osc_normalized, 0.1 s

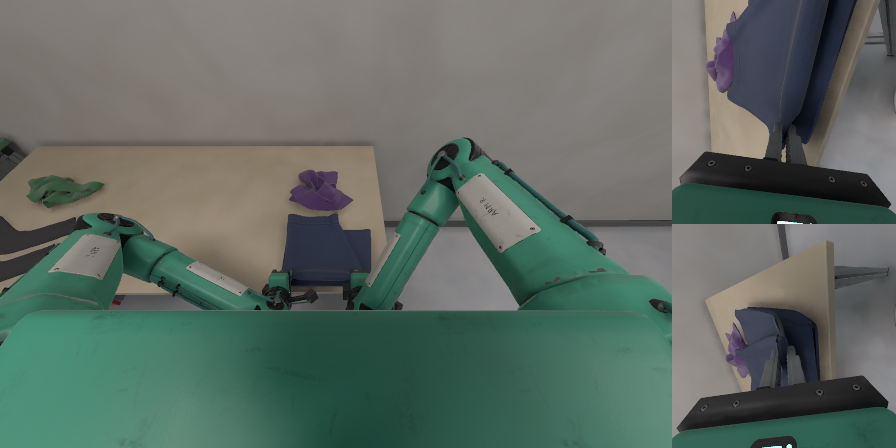R 363 -62 871, 71 0 -70, -70 0 -71, 10. L 361 149 874, 71 -1 -70, -70 0 -71, 6. Base. Head 0 57. Camera 124 2 1548, 54 0 -84, 0 -100 0

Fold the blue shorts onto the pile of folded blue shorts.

[-0.003, -0.002, -0.004, 0.000, 0.000, 0.000, 0.89, 0.000, 0.000, 0.000, -0.001, -0.007, 0.003, 0.91, 0.000, 0.000, 0.000, 0.000, 0.000]
